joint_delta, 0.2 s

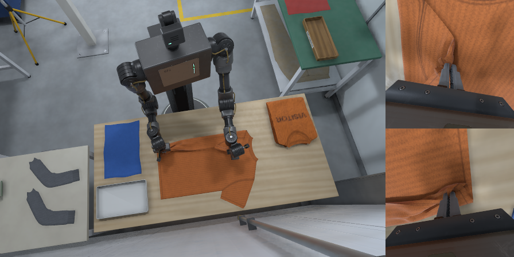R joints -5 -5 6 109 -16 -105 20, 375 -250 35, 0 0 -100, -19 -98 0, 3. L joints 28 -3 -15 66 19 -106 74, 534 192 41, -20 4 -98, 96 -18 -21, 5. Torso joints 830. Base. Camera 807 -106 1590, -32 6 -95, 32 95 -5

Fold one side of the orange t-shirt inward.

R501501500499500500500497 L508497504483498509499501
